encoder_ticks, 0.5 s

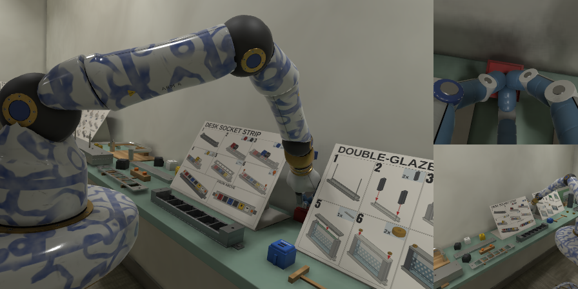R joints 29 62 41 82 -49 14 126, 754 24 72, 59 25 -77, -3 -94 -33, 2, tips 0 -8 146, 7 4 147, -7 6 145. Torso joints 541. Base. Camera 68 -515 338, 53 84 -15, 85 -52 10
2377,2752,2512,2976,1486,2204,3482,2,0,-8,146,7,4,147,-7,6,145,541,0,0,2048

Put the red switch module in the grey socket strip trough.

2379,2754,2529,2952,1518,2313,3494,67,0,-42,146,35,20,147,-35,21,146,540,0,0,2048
